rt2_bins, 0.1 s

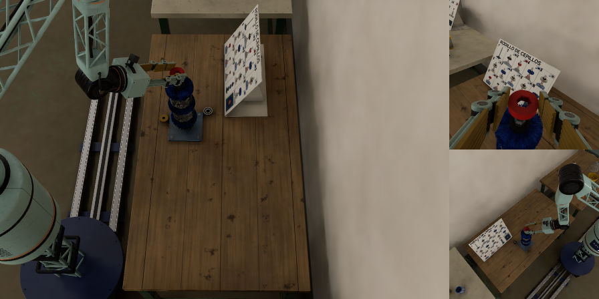R 500 -555 400, 53 -66 -54, -78 -62 0, 54. Base. Camera -522 -760 1712, 47 1 -88, 1 -100 -1

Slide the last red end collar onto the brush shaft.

0 128 129 123 128 128 128 190 128 128 128
